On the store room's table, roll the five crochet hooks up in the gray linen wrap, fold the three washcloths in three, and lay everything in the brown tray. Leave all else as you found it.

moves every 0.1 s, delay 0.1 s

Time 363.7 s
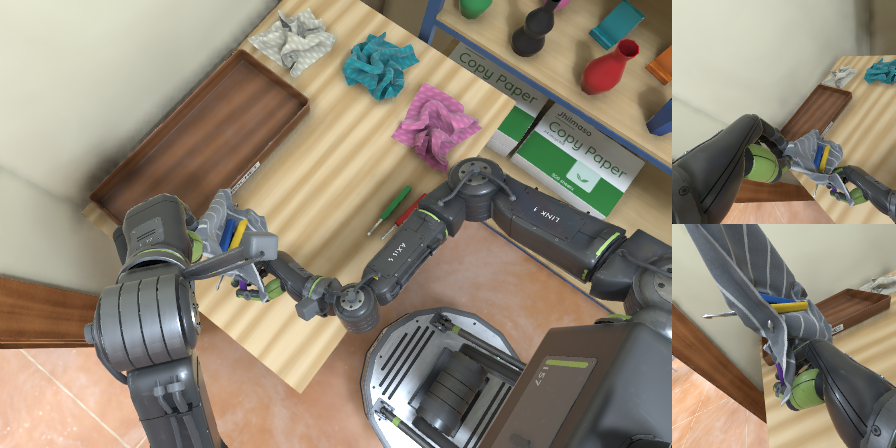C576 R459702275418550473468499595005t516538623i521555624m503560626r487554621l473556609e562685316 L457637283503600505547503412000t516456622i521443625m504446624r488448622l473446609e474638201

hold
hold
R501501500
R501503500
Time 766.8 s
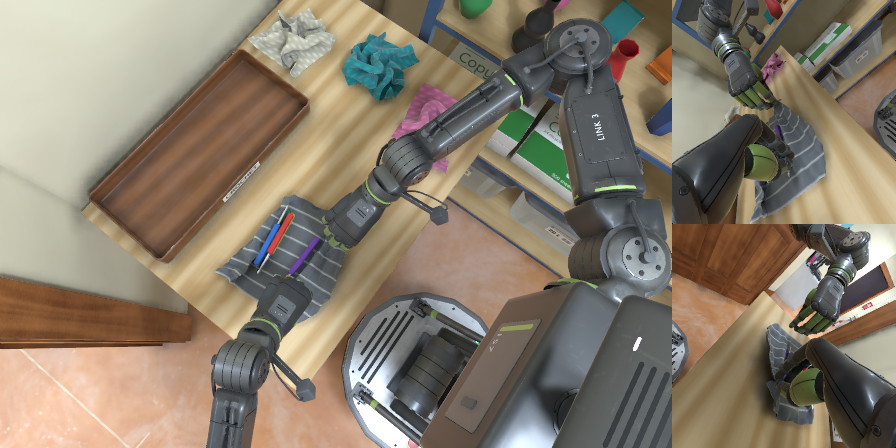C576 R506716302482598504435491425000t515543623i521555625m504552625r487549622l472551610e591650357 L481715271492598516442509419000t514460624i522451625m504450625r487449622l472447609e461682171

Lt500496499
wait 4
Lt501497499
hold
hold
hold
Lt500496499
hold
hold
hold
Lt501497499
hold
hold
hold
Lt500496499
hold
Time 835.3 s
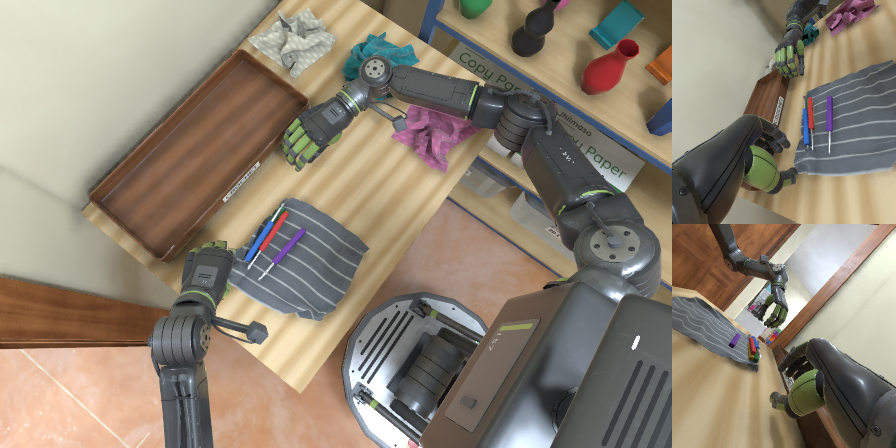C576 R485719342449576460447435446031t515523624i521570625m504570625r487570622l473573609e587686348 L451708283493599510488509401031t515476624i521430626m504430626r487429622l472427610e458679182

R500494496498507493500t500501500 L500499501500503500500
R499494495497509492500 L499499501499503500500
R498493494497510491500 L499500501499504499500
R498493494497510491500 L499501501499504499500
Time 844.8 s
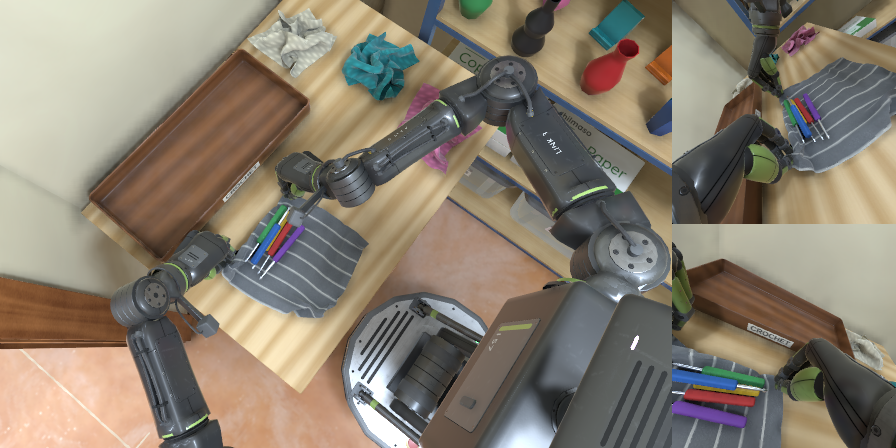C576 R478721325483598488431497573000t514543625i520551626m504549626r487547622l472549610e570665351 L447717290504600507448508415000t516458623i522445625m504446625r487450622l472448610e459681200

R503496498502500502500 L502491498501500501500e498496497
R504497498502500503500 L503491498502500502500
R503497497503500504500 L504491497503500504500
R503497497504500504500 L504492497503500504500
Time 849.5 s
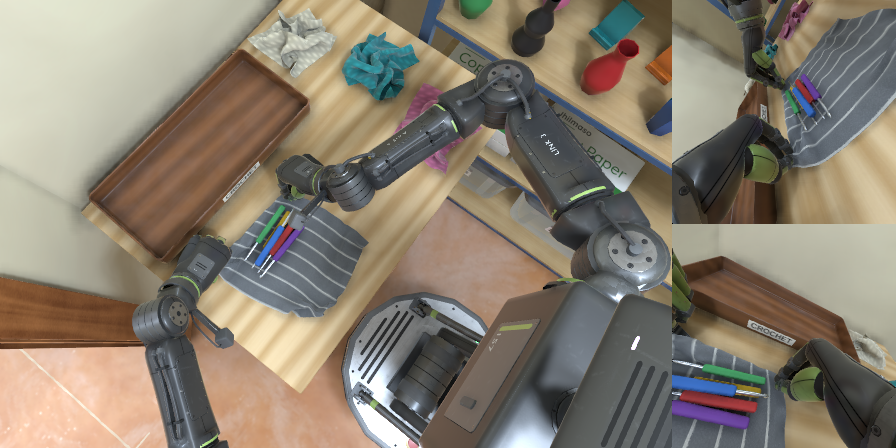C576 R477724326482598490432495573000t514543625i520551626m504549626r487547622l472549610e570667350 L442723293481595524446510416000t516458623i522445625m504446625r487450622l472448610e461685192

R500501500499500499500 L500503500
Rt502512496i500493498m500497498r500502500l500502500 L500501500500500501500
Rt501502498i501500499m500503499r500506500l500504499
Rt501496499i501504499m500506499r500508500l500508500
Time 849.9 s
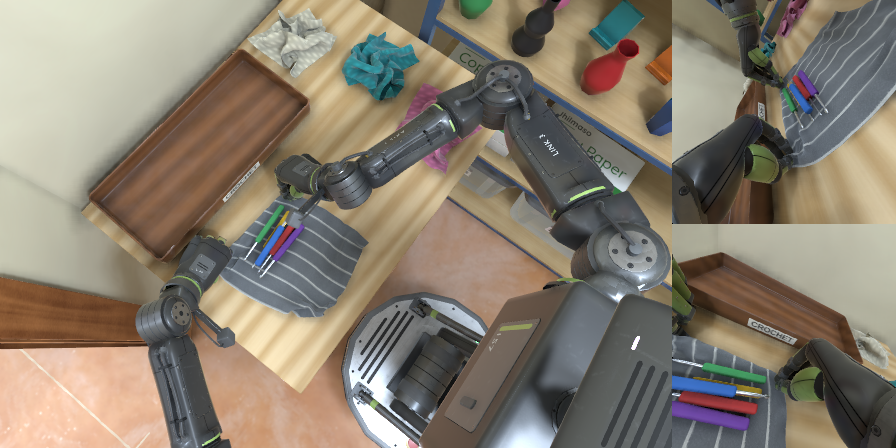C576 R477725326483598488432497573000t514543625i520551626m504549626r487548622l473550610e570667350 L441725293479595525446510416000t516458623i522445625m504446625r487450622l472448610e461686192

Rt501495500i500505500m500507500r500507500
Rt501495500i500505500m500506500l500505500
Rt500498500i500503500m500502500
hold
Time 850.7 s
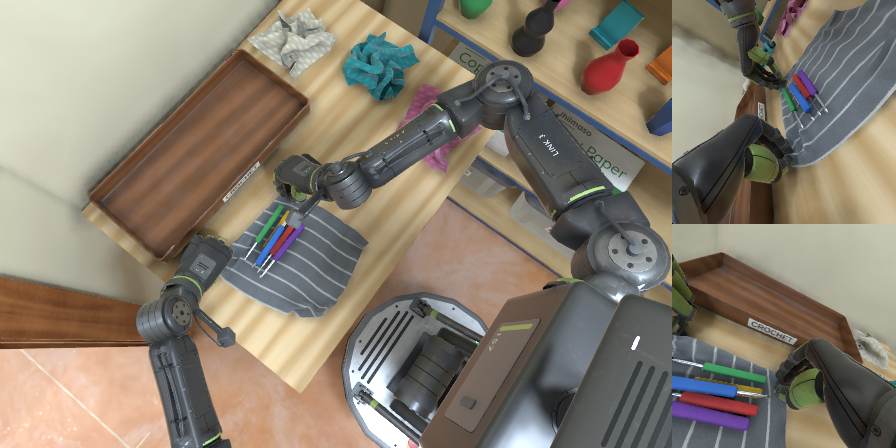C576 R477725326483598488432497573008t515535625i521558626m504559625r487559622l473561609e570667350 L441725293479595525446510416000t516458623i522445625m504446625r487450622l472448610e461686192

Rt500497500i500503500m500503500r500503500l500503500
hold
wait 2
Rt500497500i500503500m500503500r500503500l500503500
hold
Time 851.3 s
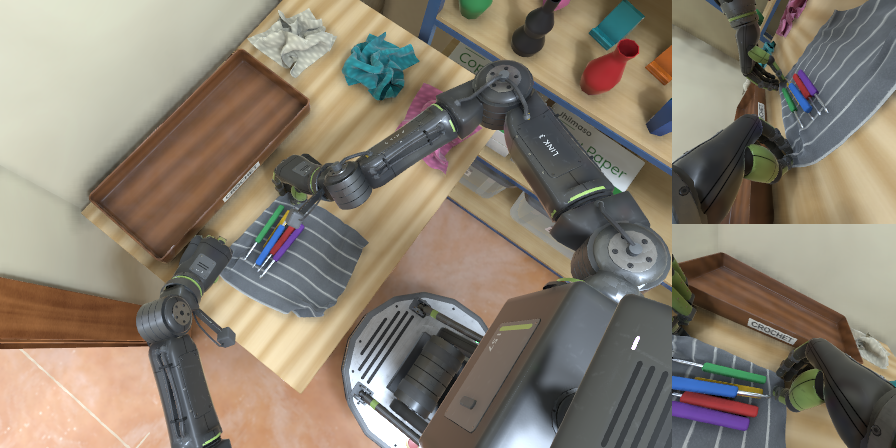C576 R477725326483598488432497573014t515533625i521561626m504561625r487562622l473564609e570667350 L441725293479595525446510416000t516458623i522445625m504446625r487450622l472448610e461686192

Ri500502500m500502500
hold
Rt500498500i500502500m500501500r500502500l500502500
hold
Ri500501500
Rm500501500
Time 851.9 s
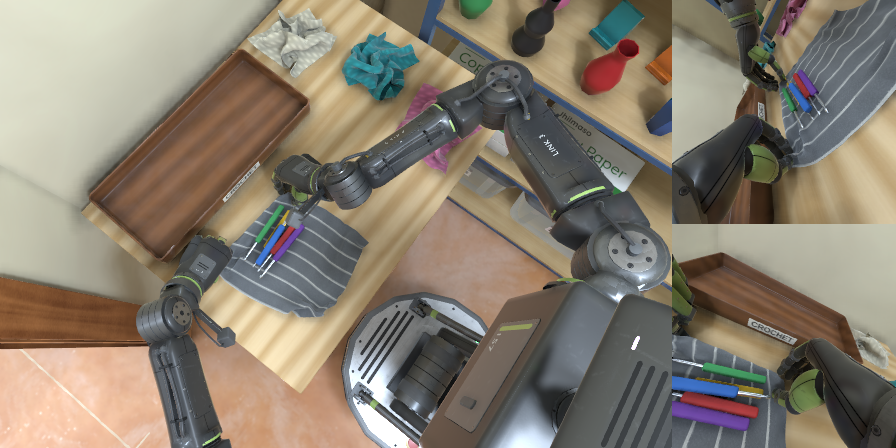C576 R477725326483598488432497573021t515529624i521565626m504565625r487566622l473568609e570667350 L441725293479595525446510416000t516458623i522445625m504446625r487450622l472448610e461686192

R501498500
R502494501i500501500
R503489502t500498500m500501500r500501500l500501500
R502484502
R501481501t501498500i500502500m500502500r500502500l500502500
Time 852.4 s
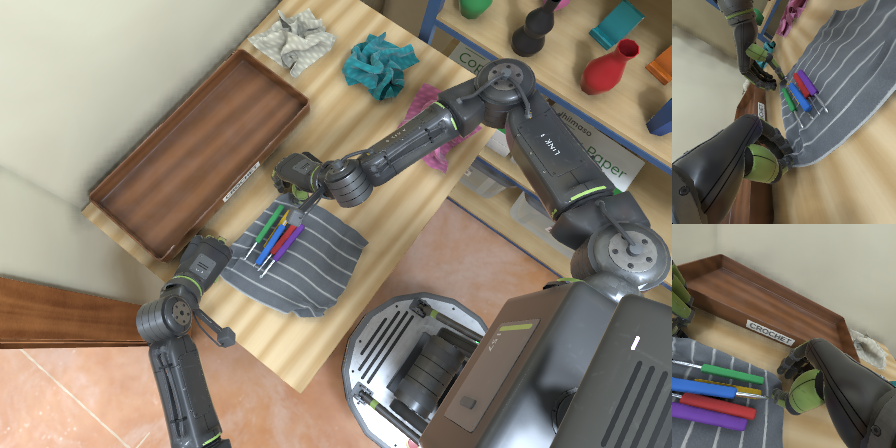C576 R478723327483598488432497573023t514528624i521566626m504566625r487567622l473568609e571665351 L441725293479595525446510416000t516458623i522445625m504446625r487450622l472448610e461686192

R499480501500499500500m500502500
R497480500501497499500t500498500i500502500m500502500r501502500l500502500
R494481499503493498500
R491484497504490498500t500498500i500501500m500502500l500502500
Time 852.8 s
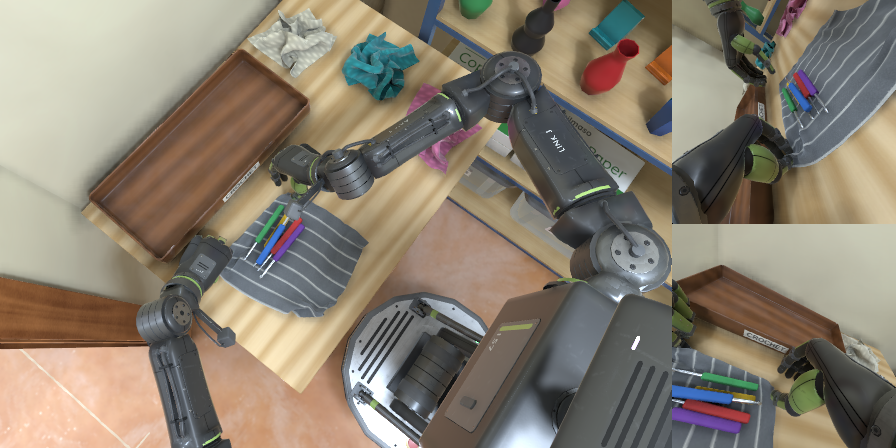C576 R477715327484598489430497571027t515526624i521568626m504568625r487568622l473570609e570662351 L441725293479595525446510416000t516458623i522445625m504446625r487450622l472448610e461686192

R491489496504490499500i500501500m500501500r500501500e492490498
R493492496503492499500
R497495498502495499500
hold
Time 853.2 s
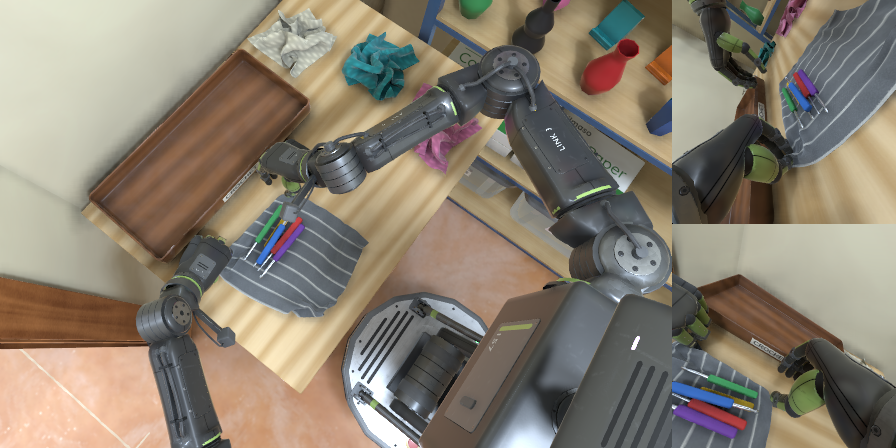C576 R473711326487599492421495561030t515524624i521569626m504569625r488570622l473572609e568658351 L441725293479595525446510416000t516458623i522445625m504446625r487450622l472448610e461686192

R501499499
hold
hold
hold
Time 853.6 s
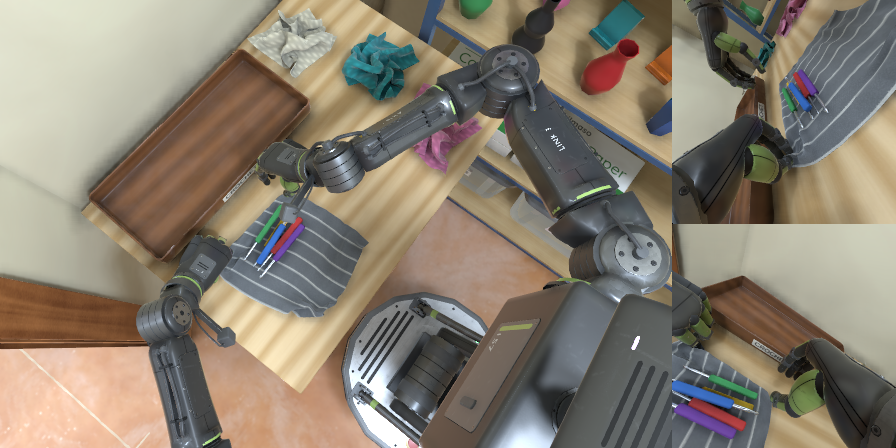C576 R473710326488599492420495560030t515524624i521569626m504569625r488570622l473572609e567658351 L441725293479595525446510416000t516458623i522445625m504446625r487450622l472448610e461686192

R502503500499503500500
R502506501498506500500t500501500r500499500l499499500
R503510502497509499500
R503512502497510499500i500499500m500499500
R503514502497509500500
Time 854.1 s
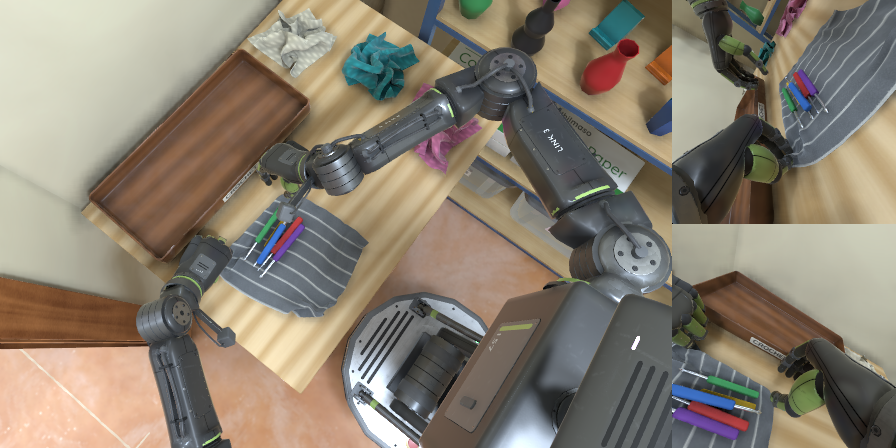C576 R473713326488599491425497566029t515525624i521569626m504569625r488569622l472571609e567659350 L441725293479595525446510416000t516458623i522445625m504446625r487450622l472448610e461686192

R502514501498508500500
R502515500499506499500
R501516500
R501515500500501500500
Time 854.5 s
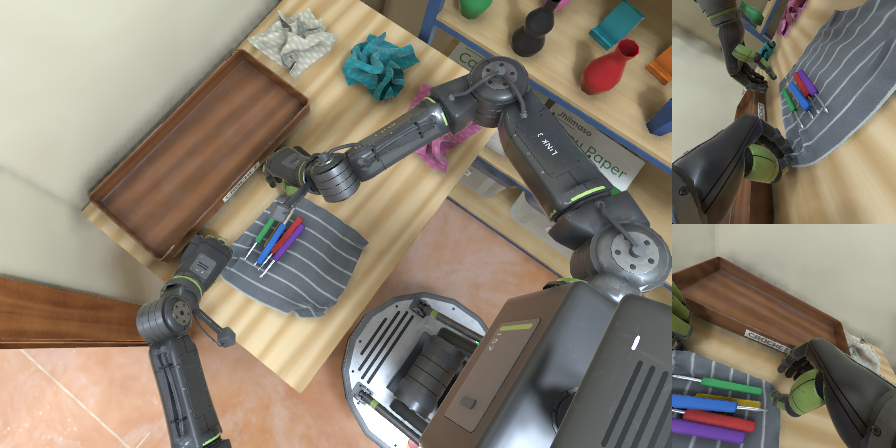C576 R474720327488599489433500574028t515525624i521568626m504568625r488569622l472571609e565664349 L441725293479595525446510416000t516458623i522445625m504446625r487450622l472448610e461686192

R501513499e497504498
R500510498
R500507499
R501504499
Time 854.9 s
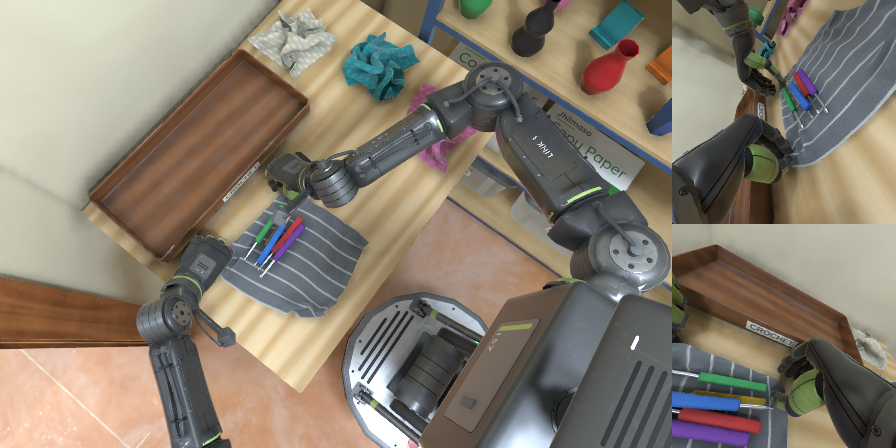C576 R474726327488599489434500575028t515525624i521568626m504568625r488569622l472571609e565666348 L441725293479595525446510416000t516458623i522445625m504446625r487450622l472448610e461686192

hold
hold
hold
Rt500503500i500497500m500499500r500497500l500497500
Rt500508499i500495499m500498500r500495500l500495500
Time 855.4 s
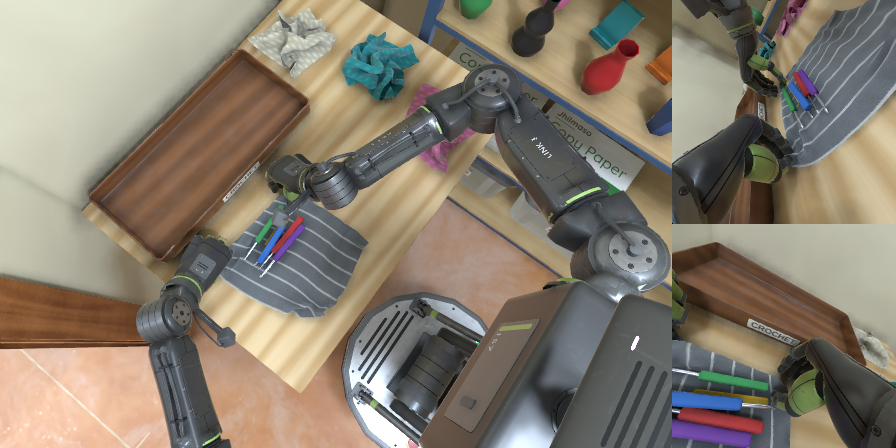C576 R474727327488599489434500575027t515526624i521568626m504568625r488569622l472571609e565667348 L441725293479595525446510416000t516458623i522445625m504446625r487450622l472448610e461686192

Rt500502500i500498500m500499500
Rt500506498i500496499m500498499r500495500l500495500
R501499500500500501500t500502500i500497500m500495500
R501499500501500501500i500495500r500496500l500496500
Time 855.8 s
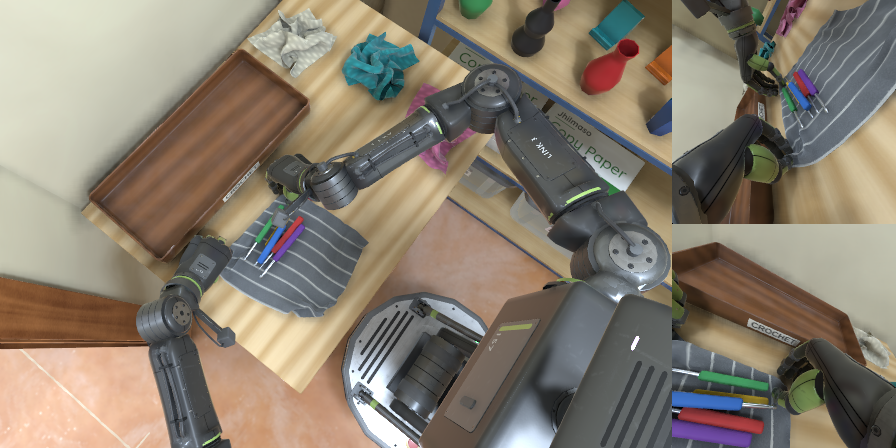C576 R474727327487599489434500575019t515531623i521564625m504566625r488563622l472565609e565667348 L441725293479595525446510416000t516458623i522445625m504446625r487450622l472448610e461686192

hold
Rt500502500i500496500m500495500r500496500l500496500
R501499499501500501500t500503500i500496500m500495500
Ri500495500m500495500r500494500l500495500
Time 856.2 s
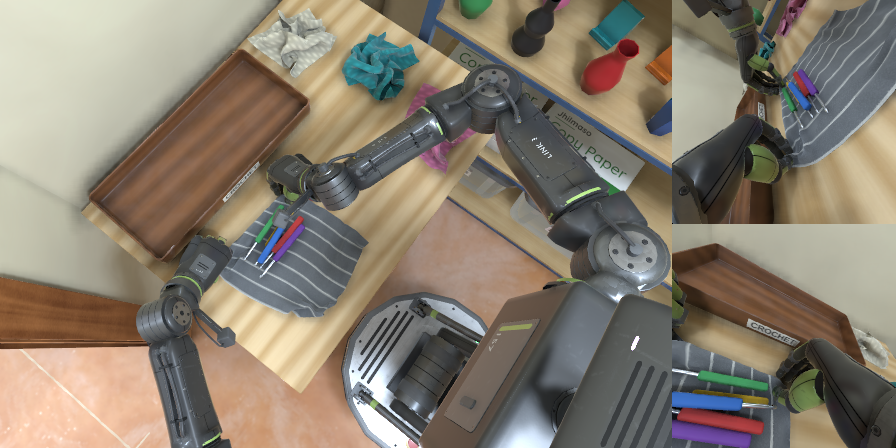C576 R474727327487599490434499575012t515533624i521559625m504560625r488559622l472561609e565667348 L441725293479595525446510416000t516458623i522445625m504446625r487450622l472448610e461686192

R501499499501500501500t500503500i500495500m500495500r500494500l500495500
Rt500503500i500495500m500495500r500494500l500495500
Rt500503500i500495500m500495500r500494500l501495500
Rt500503501i500495500m500495500r500494500l501495500
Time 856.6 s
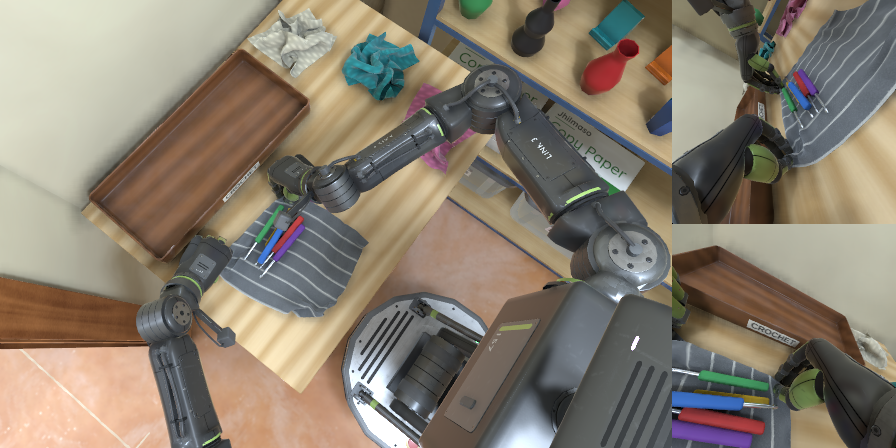C576 R474727327485599491434497575002t515536624i521553626m504554625r488552622l472555609e565667348 L441725293479595525446510416000t516458623i522445625m504446625r487450622l472448610e461686192

Rt500504500i500494499m500495500l500495500
Rt500505500m500495500l500496500
Rt500507500m500496500
hold
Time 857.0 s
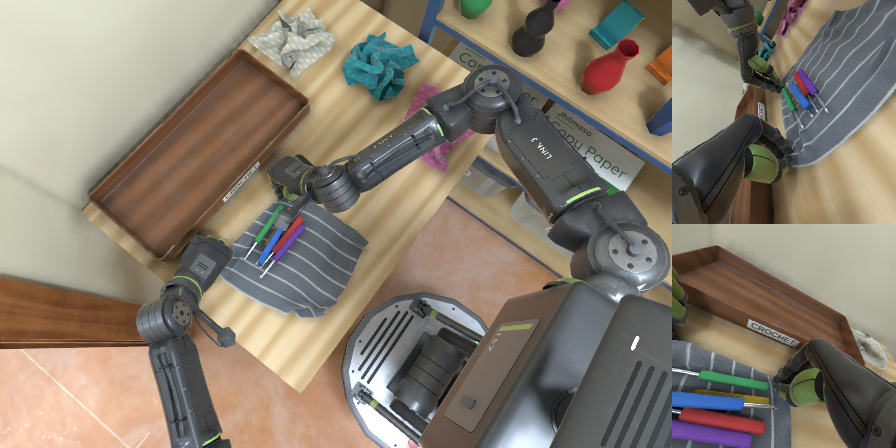C576 R474727327485599491434497575000t515538625i521549625m504549626r488547622l472549609e565667348 L441725293479595525446510416000t516458623i522445625m504446625r487450622l472448610e461686192

Rt500509499
Rt500507497m501497498
Rt501512496i499494498m501496498
Rt502519493i498490496m501494497
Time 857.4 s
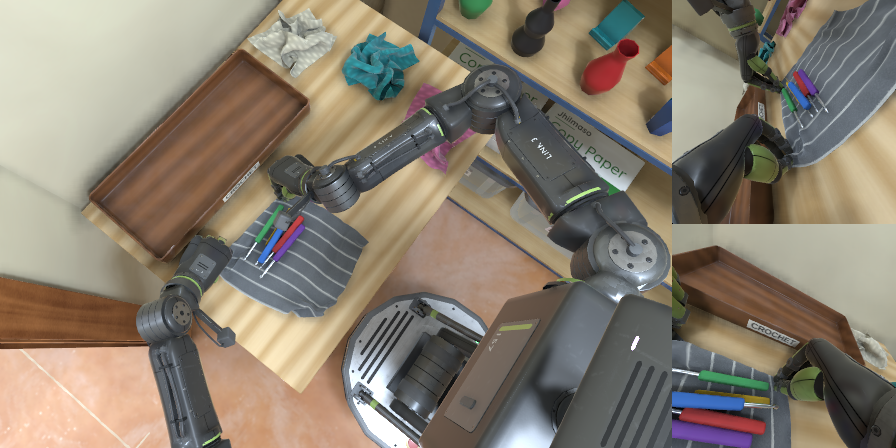C576 R474727327485599491434497575000t515540625i522549625m504549626r488547622l473549609e565667348 L441725293479595525446510416000t516458623i522445625m504446625r487450622l472448610e461686192

Rt501520494
hold
hold
Rt502519493i500490496
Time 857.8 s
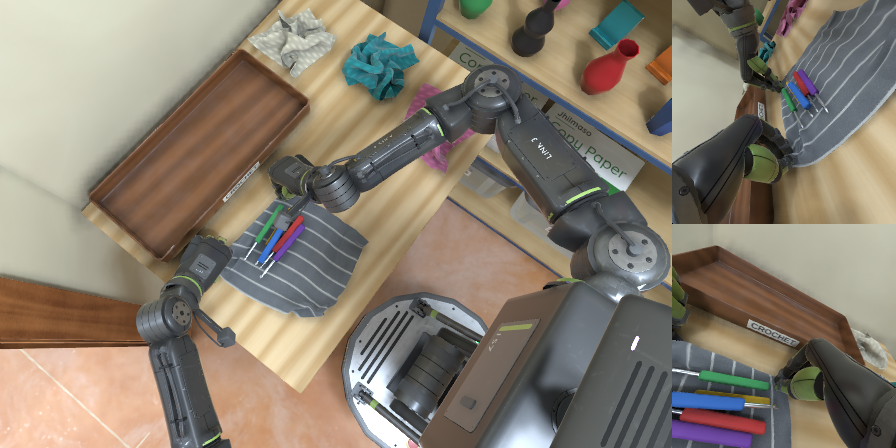C576 R474727327485599491434497575000t514541626i520549625m504549627r488547622l473549609e565667348 L441725293479595525446510416000t516458623i522445625m504446625r487450622l472448610e461686192

hold
hold
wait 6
R501497500501500501500 L501495499
R502495500501500502500 L502492499
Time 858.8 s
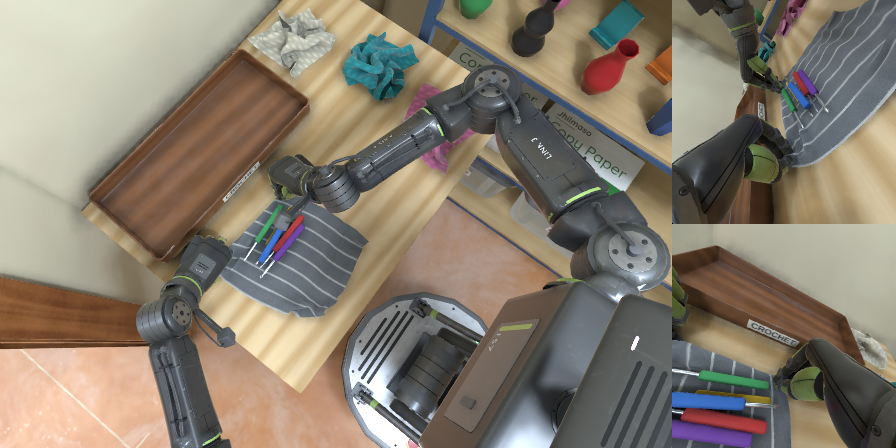C576 R474727327485599491434496575000t515542625i522549625m504549627r488547622l473549609e565667348 L441725293479595525446510416000t516458623i522445625m504446625r487450622l472448610e461686192

R502494500501500502500 L502490498
R502494499502500502500 L502491498
R502494499 L502491498
R502494499501499502500 L502492498
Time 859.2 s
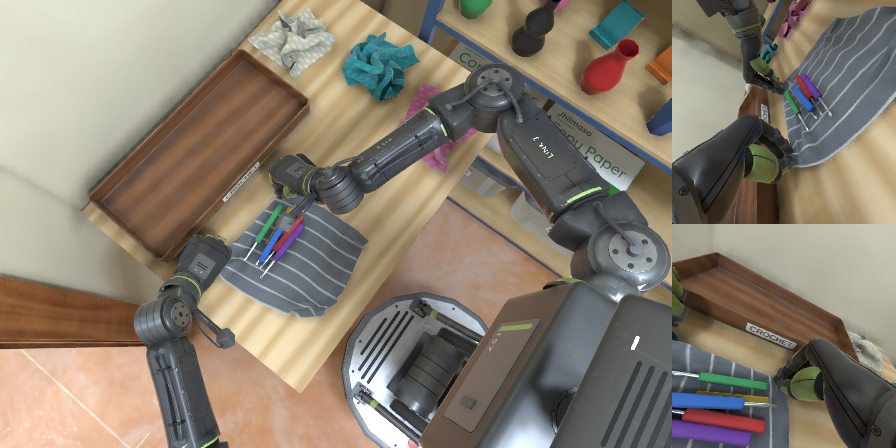C576 R474725327483598493434493575000t515542625i522549625m504549627r488547622l473549609e566667349 L442721292479595525446510417000t516458623i522445625m504446625r487450622l472448610e461685191

R502494500502499502500 L502492498
R503495499502500502500 L503492498
R503495498502500502500 L504492498
R503495499502499503500 L503492498
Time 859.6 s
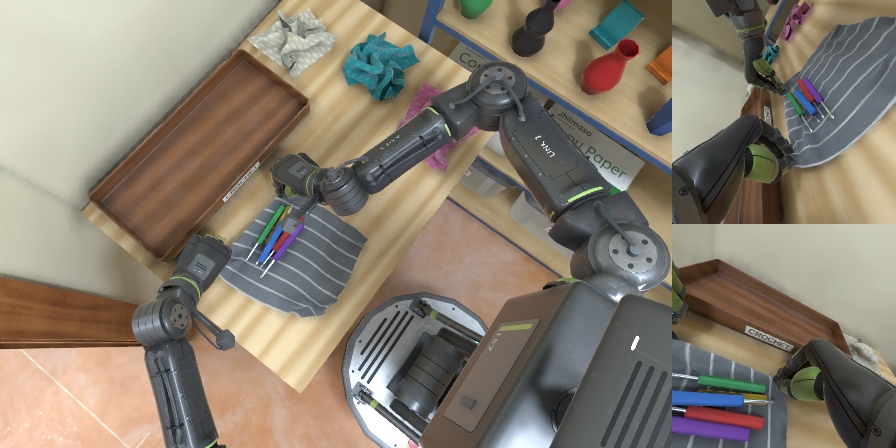C576 R475723327480598495434490574000t515542625i522549625m504549627r488547622l473549609e567666349 L442718292479595525446510416000t516458623i522445625m504446625r487450622l472448610e460684191

R503495499 L503492498
R503495499501499502500 L504492498
R503495498502499503500 L505492497501500501500
R504495498502499503500 L505492496
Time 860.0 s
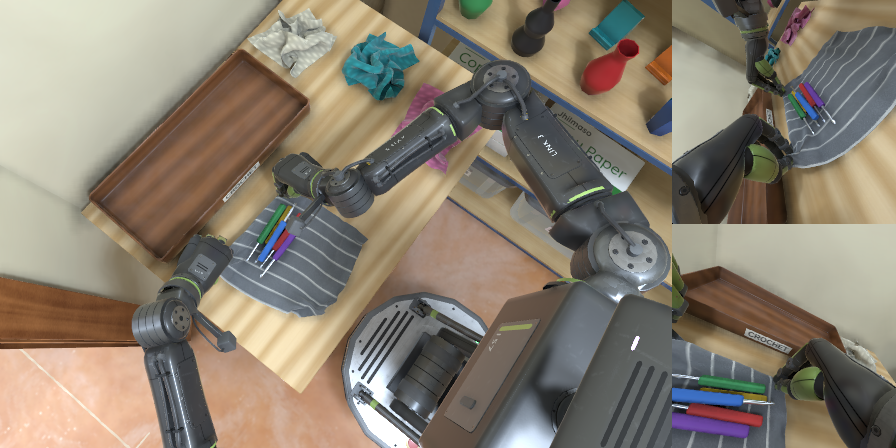C576 R476721326476597498433485573000t515542625i522549625m504549627r488547622l473549609e569666350 L444715291479594525446510417000t516458623i522445625m504446625r487450622l472448610e460683189

R505496498502499503500 L505493496501500501500
R504495498503499503500 L506493497501500502500
R504496498503499502500 L506493497502500502500
R504496498503499503500 L506494496502500502500
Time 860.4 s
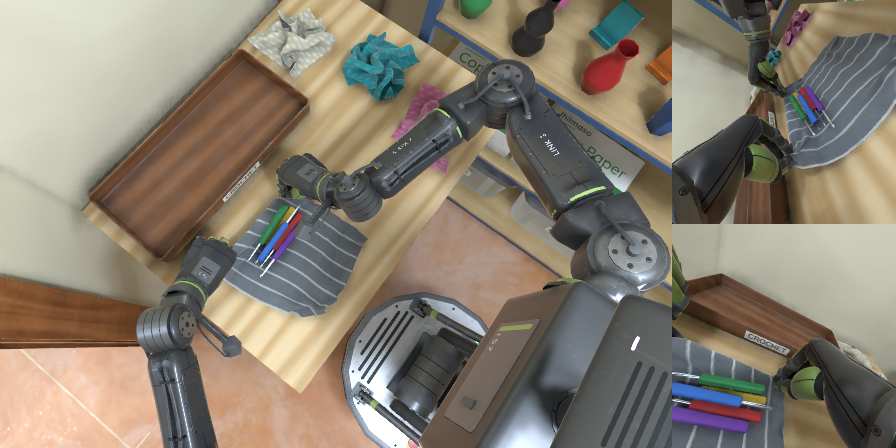C576 R477720326472596501433480571000t515542625i522549625m504549627r488547622l473549609e570667351 L446713290477594527446510417000t516458623i522445625m504446625r487450622l472448610e460683187

R505497497502498503500 L506495496501500502500
R505497497503498503500 L506495496501500502500
R504497497503498503500 L506496496502500502500
R504497497503499503500e502499501 L505496496502500502500
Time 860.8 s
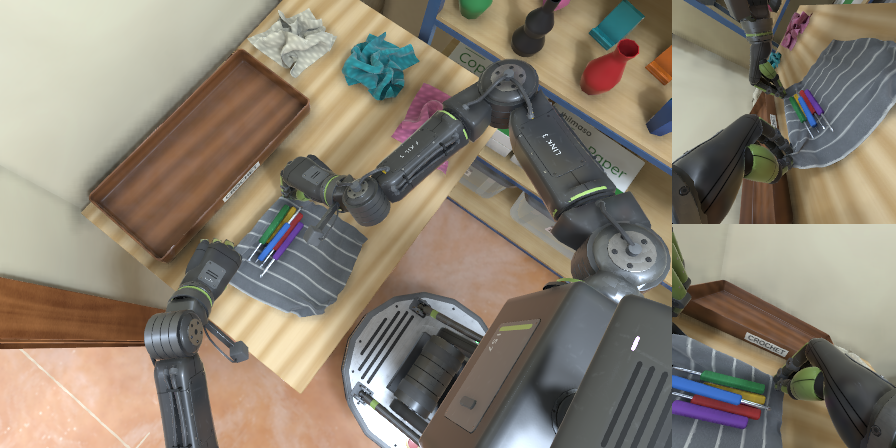C576 R478719325468595504432475569000t515542625i522549625m504549627r488547622l473549609e572667351 L448711288474592529445510417000t516458623i522445625m504446625r487450622l472448610e460683184

R504497497503499503500e502499501 L506497496502500502500
R504497498503498504500e504501501 L506496496502500503500e500497493
R505498498503498504500 L506497496502500503500
R505498497504498504500 L506496497502500503500
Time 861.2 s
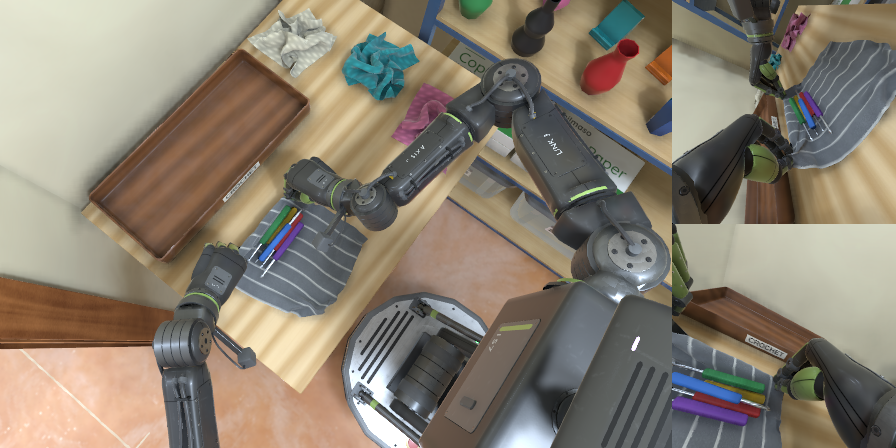C576 R479718324463593507432468566000t515542625i522549625m504549627r488547622l473549609e574668352 L449710287470590531445511417000t516458623i522444625m504446625r487450622l472448610e460683181

R505499497504498503500 L507498496503500503500
R505499497504498504500 L506498496503499503500
R505499497504498504500 L506499495503499503500
R505499497504498504500 L506498496503499503500
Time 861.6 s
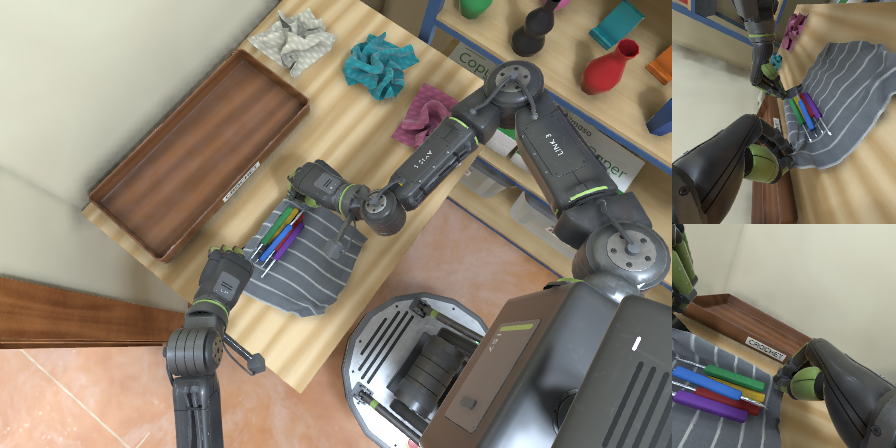C576 R481717323457590512432460561000t515542625i522549625m504549627r488547622l473549609e576670352 L452709285466587535445512417000t516458623i522444625m504446625r487450622l472448610e461683176

L504499497501500502500
R502499499501500501500
hold
hold
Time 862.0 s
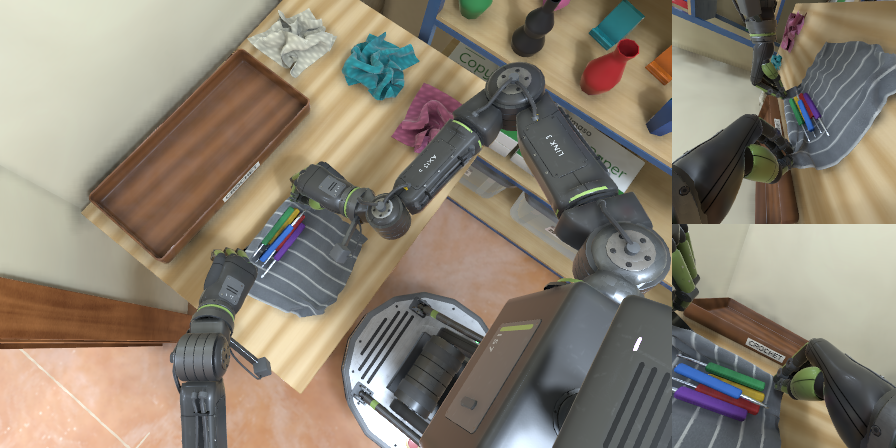C576 R482717323455588513432457560000t515542625i522549625m504549627r488547622l473549609e577670352 L453709285464586536445512417000t516458623i522444625m504446625r487450622l472448610e461683175

hold
hold
hold
hold
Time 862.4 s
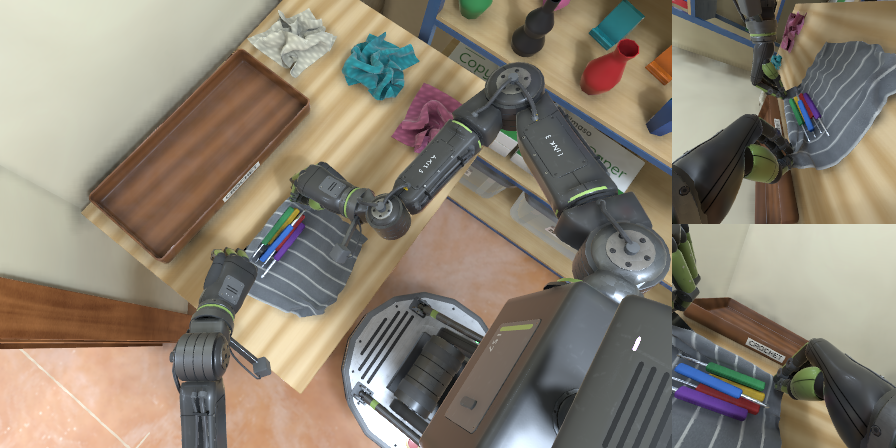C576 R482717322455589513432457560000t515542625i522549625m504549627r488547622l473549609e577670352 L453709285464586536445512417000t516458623i522444625m504446625r487450622l472448610e461683175

hold
hold
hold
hold
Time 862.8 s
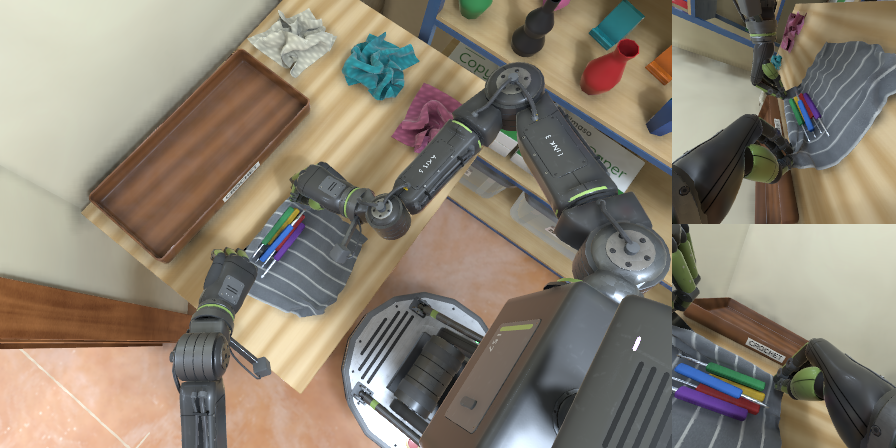C576 R482717322455589513432457560000t515542625i522549625m504549627r488547622l473549609e577670352 L453709285464586536445512417000t516458623i522444625m504446625r487450622l472448610e461683175

hold
L502499499501500501500
R503499498502499501500 L504499498501500502500
R505498497503499502500 L506500496502500503500
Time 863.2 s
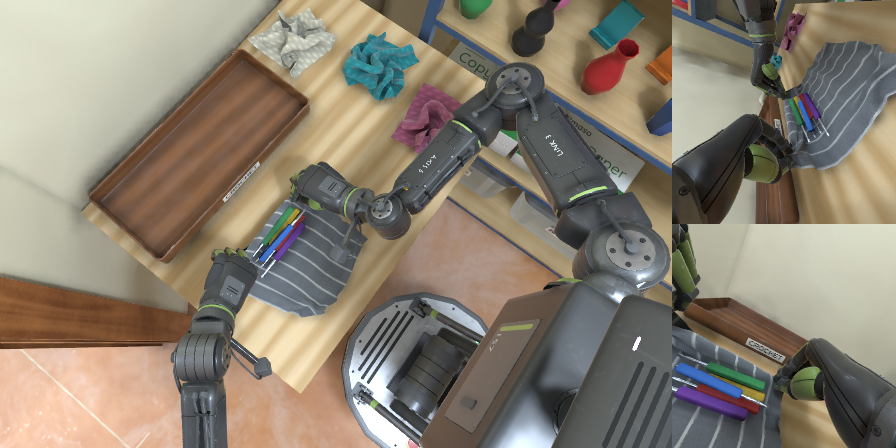C576 R482717322455588514432457559000t515542625i522549625m504549627r488547622l473549609e577670352 L453709285464586537445512417000t516458623i522444625m504446625r487450622l472448610e461683175

R506499497503499503500 L508500494502500503500
R506499497503498503500 L508501494503500503500
R506499497503498502500 L507501495503500503500
R505499497503499502500 L507501495502500503500
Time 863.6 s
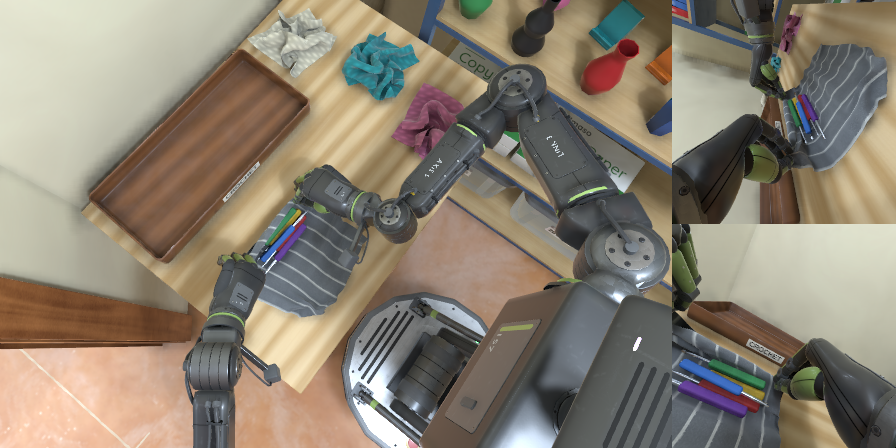C576 R484717321451586517433451555000t515542625i522549625m504549627r488547622l473549609e579672352 L456710282459582540444513418000t516458623i522444625m504446625r487450622l472448610e463685170

R505500497503499503500 L507502494502500504500
R505500496503498503500e502500501 L508502494502500504500
R506500496503498502500 L508502495503500503500
R506499497503499502500 L507503495503500503500
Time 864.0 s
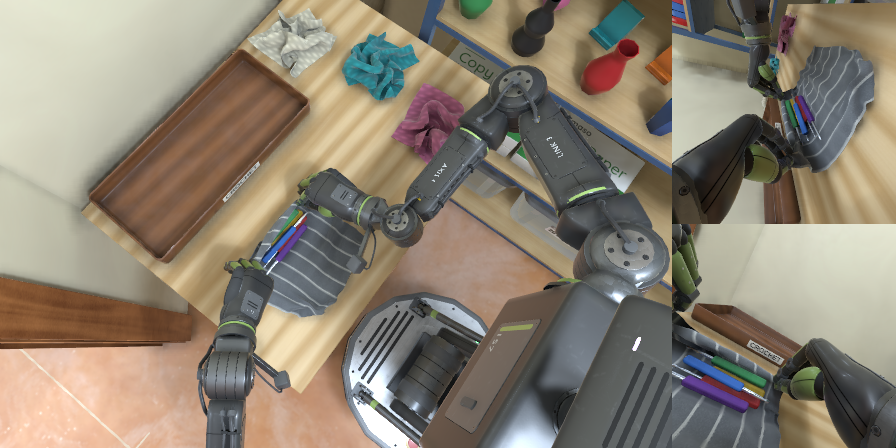C576 R485717320448583519433447552000t515542625i522549625m504549627r488547622l473549609e579673352 L458711281456579542444512418000t516458623i522444625m504446625r487450622l472448610e464685168

R507500497503499502500 L507504495502500503500
R506500496503499502500 L508504495502500504500
R506501496503498502500 L508505495502500504500
R506501496503498502500 L507505495503500503500
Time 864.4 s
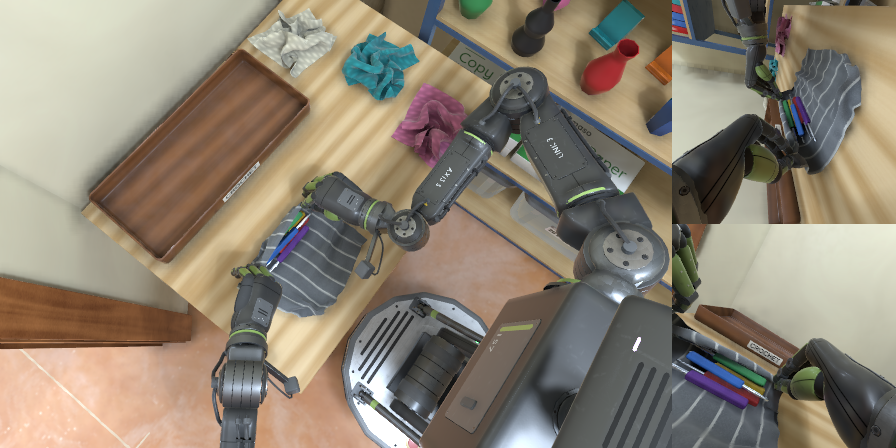C576 R488717319445581522434442548000t515542625i522549625m504549627r488547622l473549609e581674352 L461713279452575545443512419000t516458623i522444625m504446625r487450622l472448610e466687164

R506501496503499502500 L506506495503500503500
R506501496503499502500 L506506496502500503500
R505501496503498501500 L506505497502500503500
R505501497502498501500 L506504497502500503500
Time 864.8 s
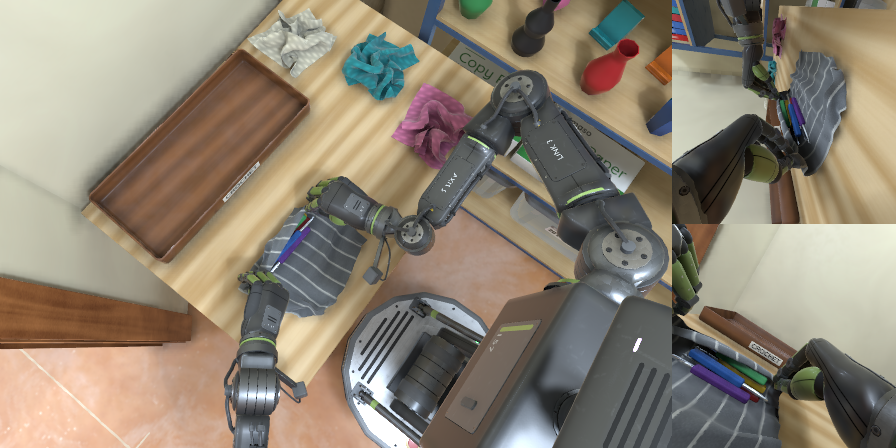C576 R490718317443578524434438543000t515542625i522549625m504549627r488547622l473549609e582676352 L463715277448571548443513419000t516458623i522444625m504446625r487450622l472448610e469690160

R505501497502499502500 L505505497502500503500
R506502497503499502500 L504505497502500503500
R505502497503498501500 L504505497502500503500
R505502497503498501500 L504505497502500503500
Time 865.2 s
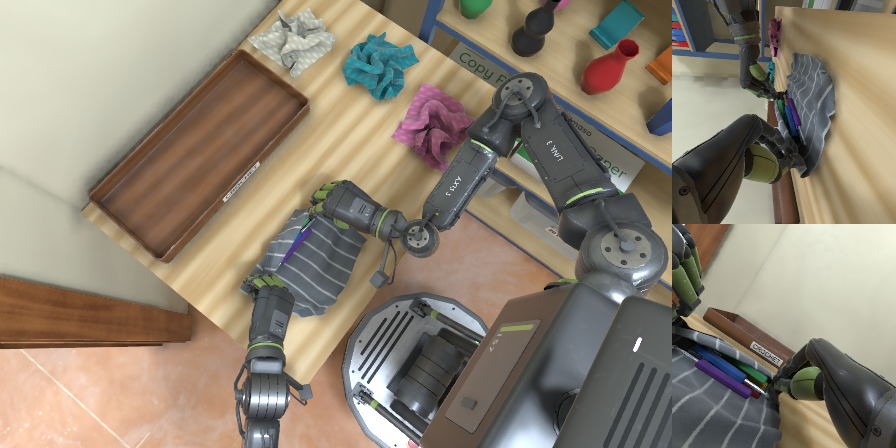C576 R492719316440576526435435540000t515542625i522549625m504549627r488547622l473549609e583677351 L465718276445567550442513419000t516458623i522444625m504446625r487450622l472448610e472692158

R505503498503499501500 L504505498502500503500
R504503498502499501500 L504504498502500503500
R503501499501499501500 L503502499
R502500499
